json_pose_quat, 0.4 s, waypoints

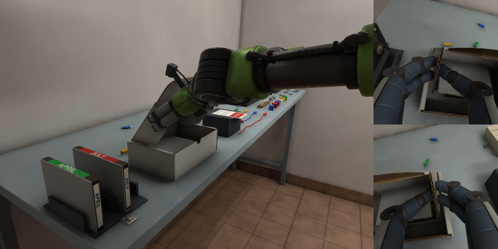R 528 -105 145, 81 -1 -58, -7 -99 -8, 0, tips 0 -8 144, 12 7 146, -12 8 146. L 530 102 145, 82 -1 -58, 5 -99 9, 0, tips 0 9 143, 12 -6 146, -12 -8 144. Camera 171 544 315, 51 -81 -30, -84 -54 1
{"right": {"position": [0.528, -0.105, 0.145], "rotation": [0.020, -0.888, 0.051, -0.456], "gripper": 0.000, "thumb": [0.000, -0.008, 0.144], "index": [0.012, 0.007, 0.146], "middle": [-0.012, 0.008, 0.146]}, "left": {"position": [0.530, 0.102, 0.145], "rotation": [0.026, 0.887, 0.044, 0.458], "gripper": 0.000, "thumb": [0.000, 0.009, 0.143], "index": [0.012, -0.006, 0.146], "middle": [-0.012, -0.008, 0.144]}}

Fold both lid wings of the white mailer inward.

{"right": {"position": [0.530, -0.105, 0.147], "rotation": [0.020, -0.889, 0.052, -0.454], "gripper": 0.006, "thumb": [0.000, -0.013, 0.145], "index": [0.012, 0.012, 0.146], "middle": [-0.012, 0.012, 0.146]}, "left": {"position": [0.532, 0.101, 0.147], "rotation": [0.026, 0.888, 0.043, 0.456], "gripper": 0.006, "thumb": [0.000, 0.013, 0.144], "index": [0.012, -0.010, 0.146], "middle": [-0.012, -0.012, 0.145]}}
